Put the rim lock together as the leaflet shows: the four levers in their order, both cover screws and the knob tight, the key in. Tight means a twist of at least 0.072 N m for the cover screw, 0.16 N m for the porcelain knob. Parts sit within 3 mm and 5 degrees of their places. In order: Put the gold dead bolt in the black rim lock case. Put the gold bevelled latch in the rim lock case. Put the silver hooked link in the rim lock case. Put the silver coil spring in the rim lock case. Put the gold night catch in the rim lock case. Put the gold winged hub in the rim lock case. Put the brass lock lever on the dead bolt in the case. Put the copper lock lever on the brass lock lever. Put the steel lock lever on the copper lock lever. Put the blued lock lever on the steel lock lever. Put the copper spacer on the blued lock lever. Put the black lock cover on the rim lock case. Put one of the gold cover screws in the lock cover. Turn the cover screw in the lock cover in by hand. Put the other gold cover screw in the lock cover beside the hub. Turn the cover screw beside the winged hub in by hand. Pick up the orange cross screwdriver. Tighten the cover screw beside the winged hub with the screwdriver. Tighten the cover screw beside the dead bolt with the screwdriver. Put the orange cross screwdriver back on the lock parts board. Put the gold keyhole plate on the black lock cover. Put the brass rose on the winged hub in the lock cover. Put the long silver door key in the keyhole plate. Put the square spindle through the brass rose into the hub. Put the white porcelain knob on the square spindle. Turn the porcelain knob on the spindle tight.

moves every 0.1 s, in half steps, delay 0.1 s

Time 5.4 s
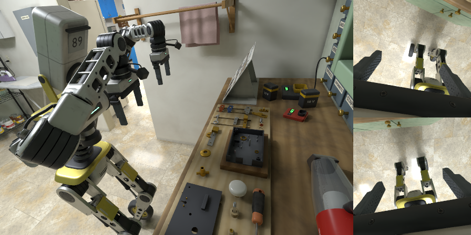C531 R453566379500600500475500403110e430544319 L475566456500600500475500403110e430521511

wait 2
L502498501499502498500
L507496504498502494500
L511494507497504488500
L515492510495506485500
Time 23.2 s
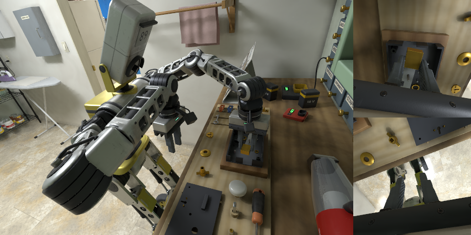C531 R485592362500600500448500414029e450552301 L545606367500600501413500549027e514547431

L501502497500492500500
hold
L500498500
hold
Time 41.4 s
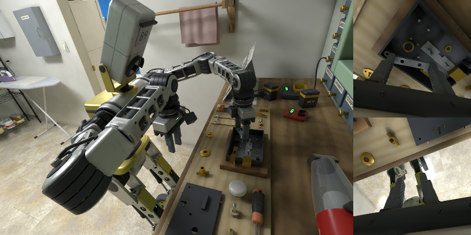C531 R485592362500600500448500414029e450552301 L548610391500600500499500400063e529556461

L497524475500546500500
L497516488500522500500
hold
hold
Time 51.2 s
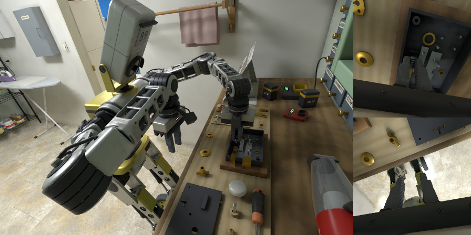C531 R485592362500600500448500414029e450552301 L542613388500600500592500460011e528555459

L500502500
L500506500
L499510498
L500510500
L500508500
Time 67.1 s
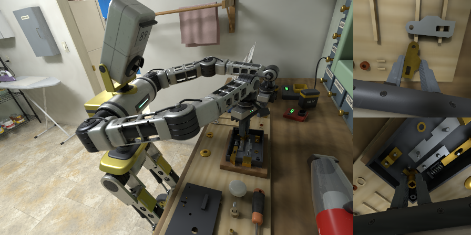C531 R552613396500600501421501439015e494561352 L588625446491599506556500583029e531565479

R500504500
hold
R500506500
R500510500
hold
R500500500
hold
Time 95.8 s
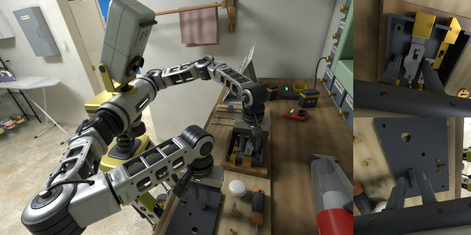C531 R502615329500600500408500539026e439564294 L551616378500600500409500541033e524556444

L501490502500502500500
L500470506500506500500
L501456523500524500500
L503456551500550500500
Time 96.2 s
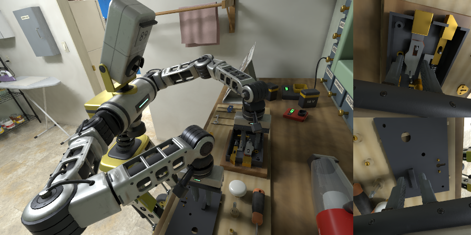C531 R502615329500600500408500539026e439564294 L552612379500600500411500545033e524554445

L504468576500574500507e514472580
L504484593500590500500
L504496597500598500500
L504500599500600500500
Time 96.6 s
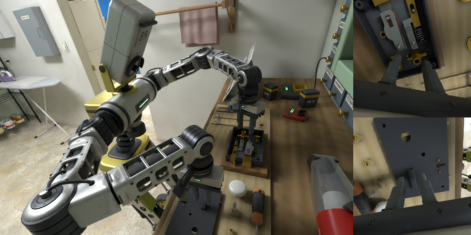C531 R502615329500600500408500539026e439564294 L552607393501600500442501582040e527549461

L504500599501602502500
L503500602503602501500
L503500600500600500500
L503500600500600500500
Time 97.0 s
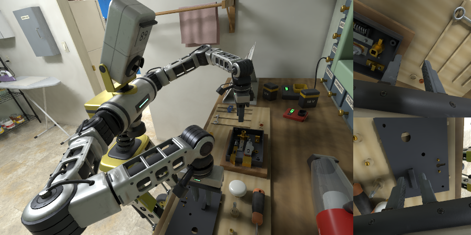C531 R502615329500600500408500539026e439564294 L553606418501600499524500597040e528551483

L504500599501602502500e477514584
L505500601503602501500e471512580
L504502599500600500500
L504504599500600500500
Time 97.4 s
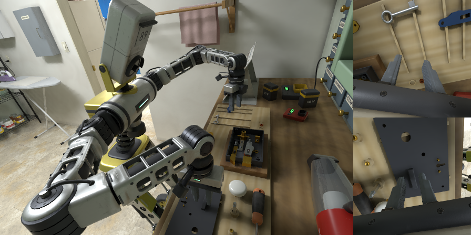C531 R502615329500600500408500539026e439564294 L554606437500600499579500561040e523555502

L504516599501600502500
L504534597501600502500
L502544583502586499500
L502540559502560499500
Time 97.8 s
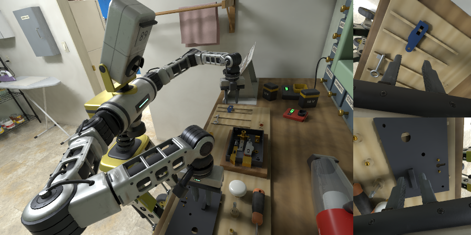C531 R502615329500600500408500539026e439564294 L555612461499600499598501482040e515562518

L502526533501534502500
L501512513501514502500
hold
hold
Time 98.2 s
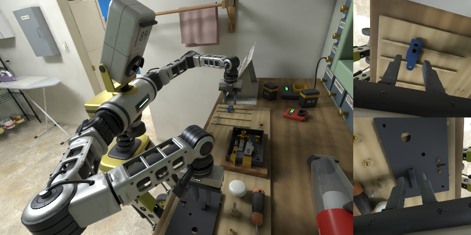C531 R502615329500600500408500539026e439564294 L556617468499600500592501461040e511565523

hold
L502506499499500498500
L502514499
L500526500e497500503
L500534500
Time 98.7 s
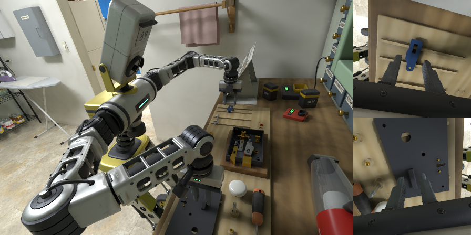C531 R502615329500600500408500539026e439564294 L556618468499600500592501461040e511566524

L500530500
L498520501
L500508500499500498500
hold
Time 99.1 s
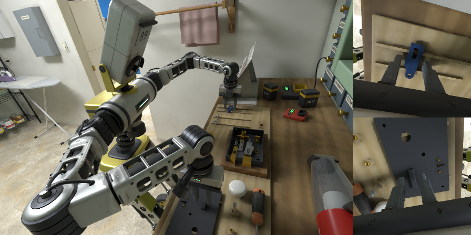C531 R502615329500600500408500539026e439564294 L556624468499600500592501461040e511566524

hold
L500500500500500500460
hold
hold
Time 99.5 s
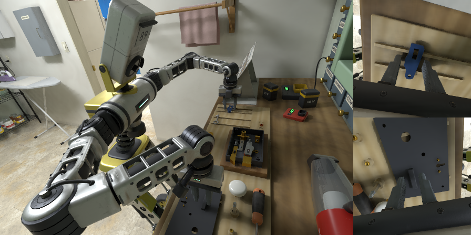C531 R502615329500600500408500539026e439564294 L556624468500600500592500461038e510567524

hold
hold
hold
L499482492500492500500
L499460481500480500500
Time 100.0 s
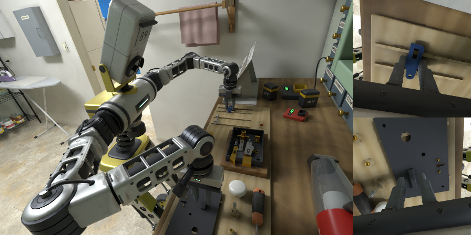C531 R502615329500600500408500539026e439564294 L556624467500600500592500461025e510567524

L499434453500454500500
L498420428500430500500
L496436412500414500500
L495466405500404500500e540464431
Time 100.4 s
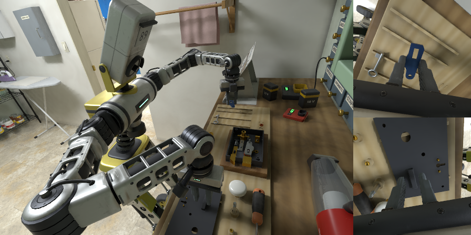C531 R502615329500600500408500539026e439564294 L555610456500600500600500501025e515562518

L496488403500400500500e537466425
L496496403500400500500
L496500401500400500500
R500500500 L496502401500400500500
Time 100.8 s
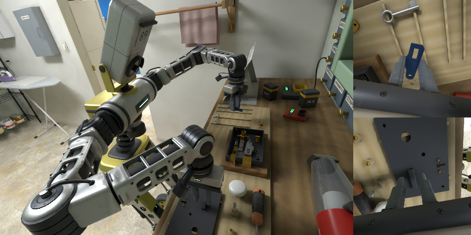C531 R502615329500600500408500539026e439564294 L554607434500600501573500569025e523555502

L496500403499400498500
L496500403499400498500
L496500403499400498500
L496500403499402498500e502484407
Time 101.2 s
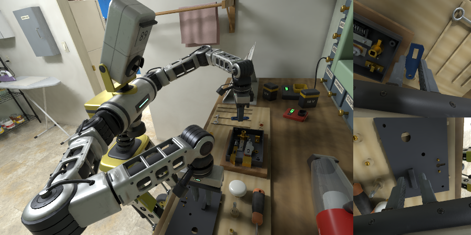C531 R502615329500600500408500539026e439564294 L553607413500600501506499600025e528552482

L496500403497402499500e495484405
L496498403497400499500
L497500405500402500500
L497502409500408500500
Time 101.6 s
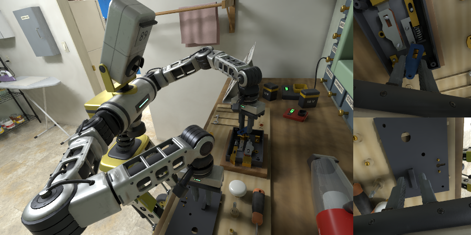C531 R502615329500600500408500539026e439564294 L552607391500600500436500577025e527549461

L496510431499430498500
L498514456499456498500
L499510481498478501500
L500504496
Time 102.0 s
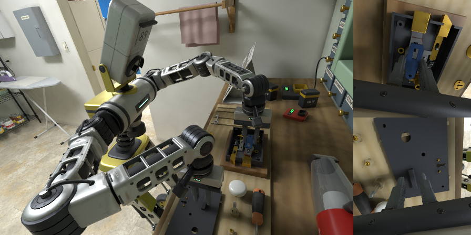C531 R502615329500600500408500539026e439564294 L551609378500600500409500541025e523552444

hold
hold
L500500500
L500504500502502499500
L497508499502504499500
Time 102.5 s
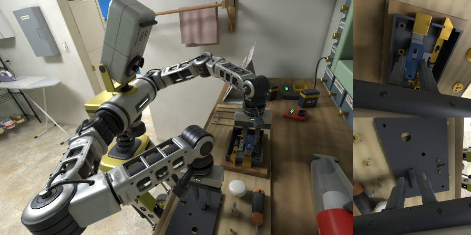C531 R502615329500600500408500539026e439564294 L552609378500600500408500540025e523552444

L497510499
L500510500
L501512502
L500512500
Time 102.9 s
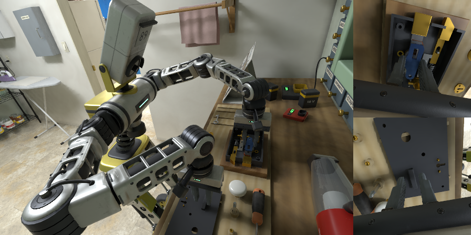C531 R502615329500600500408500539026e439564294 L551612378500600501409500541025e523553444

L500510500
L500510500
L500512500
L500510500
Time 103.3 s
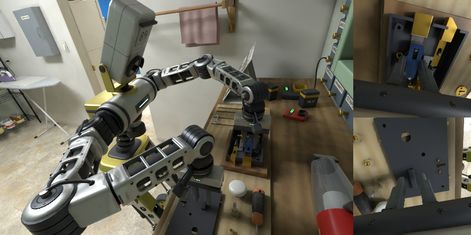C531 R502615329500600500408500539026e439564294 L551614378500600501409500541025e523554444

L500506500
hold
hold
L500502500500500500515
L500502500500500500506
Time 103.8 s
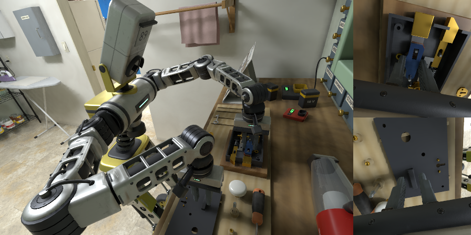C531 R502615329500600500408500539026e439564294 L551615378500600501409500541025e524555444

hold
hold
L501488502
L504468505
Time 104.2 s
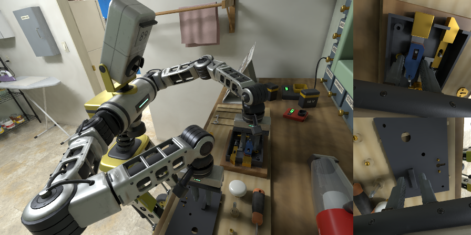C531 R502615329500600500408500539026e439564294 L551615378500600501409500541031e524555444

L515458522500494500500
L532464548500486500500
L549476575500480500503
L561490596500476500500
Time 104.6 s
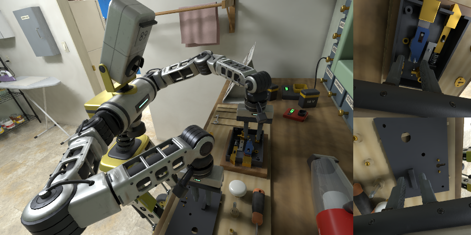C531 R502615329500600500408500539026e439564294 L556607385500600500406500535031e524551448

L567500605500474500500
L567506605500472500496
L567520605500472500500
L566544603500472500500
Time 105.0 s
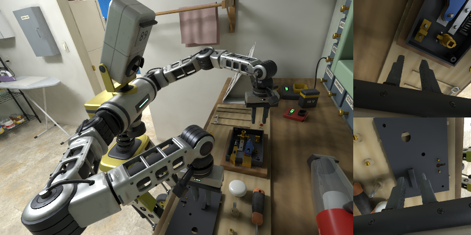C531 R502615329500600500408500539026e439564294 L571608408500600500401500515030e528551464

L556554588500476500500
L540546564500484500500
L523528536500492500500
hold
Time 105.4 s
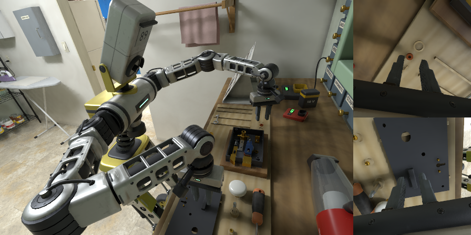C531 R502615329500600500408500539026e439564294 L582618424500600500400500500030e530556474

L501502502
hold
hold
L499506498
L499516498
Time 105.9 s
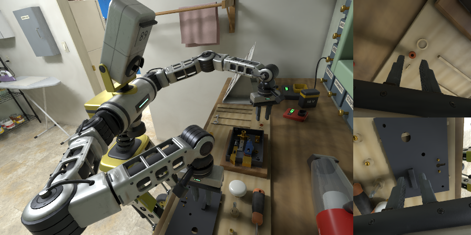C531 R502615329500600500408500539026e439564294 L582618425500600500400500499030e530557475

L499528498
L499534498
L500530500
L500520500
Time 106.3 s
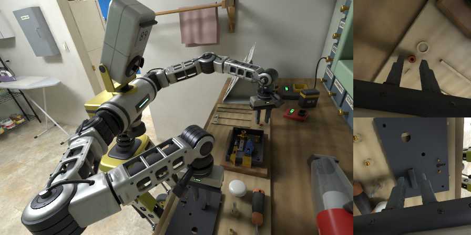C531 R502615329500600500408500539026e439564294 L582624425500600500400500500030e531560475

L500508500
L500502500
L500500500500498500470
hold
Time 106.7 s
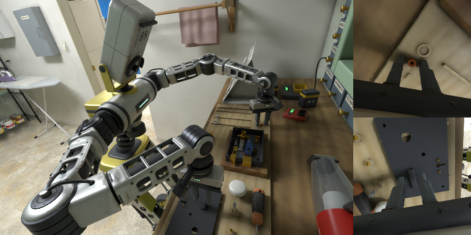C531 R502615329500600500408500539026e439564294 L582626425500600500400500500030e531561475

hold
hold
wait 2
L499484496500502500500
L494464490500504500500
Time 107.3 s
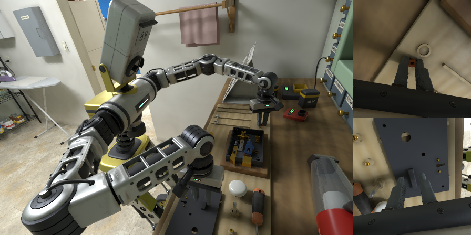C531 R502615329500600500408500539026e439564294 L582626425500600500400500499014e531561475

L480438471500508500500
L465422449500514500500
L450428427502522499500
L441450414500526500500e488464453
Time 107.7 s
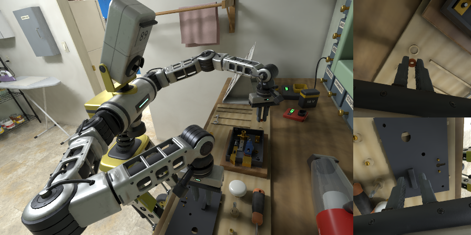C531 R502615329500600500408500539026e439564294 L579616421500600500400500503014e530555472

L436474409500526500500
L436492409500526500500
L439502410500526500500
L444504417498524501500
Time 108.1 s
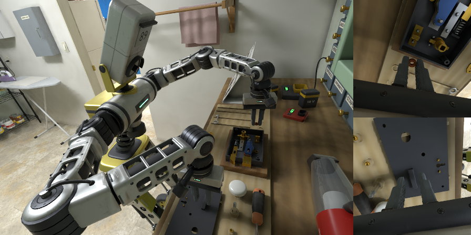C531 R502615329500600500408500539026e439564294 L564607399500600500403500525014e527550461

L457508439499518503500
L474512461500512500500
L488510481500506500500
hold
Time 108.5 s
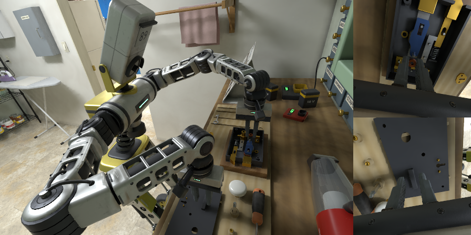C531 R502615329500600500408500539026e439564294 L555609386500600500408500538014e525551451

hold
hold
R499502498 L500502500
R501508497 L500504500
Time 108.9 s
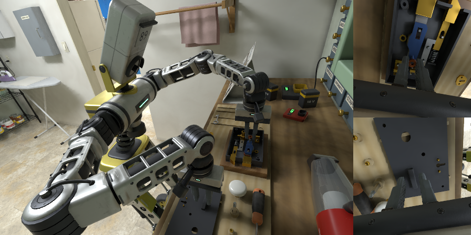C531 R502615329500600500408500539026e439564294 L554609385500600500408500539014e525551451

R502512499 L498508501
R502512499 L497508499
R500510500
R500510500 L502502499
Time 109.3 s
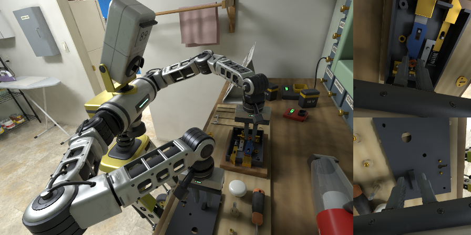C531 R502617328500600500408500539026e439564294 L554610385500600500408500539014e525551451

R500512500
R500512500 L500502500
R500512500 L498502501
R500512500 L500504500
